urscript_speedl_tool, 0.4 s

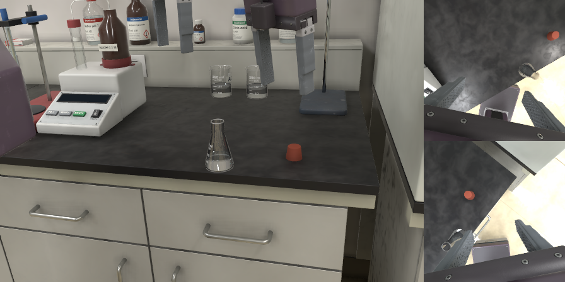R 116 177 668, 12 99 9, 59 0 -81, 80. L -88 137 874, 0 100 0, 50 0 -87, 110. Camera 384, -2 39 92, 100 5 0

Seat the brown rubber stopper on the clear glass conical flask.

speedl(in_tool([0.124, -0.098, 0.184, 0.04, 0.43, -0.20]), a=5) # right
rq_move(70) # right
speedl(in_tool([-0.001, 0.000, 0.000, 0.00, 0.00, 0.00]), a=5) # left
rq_move(0) # left
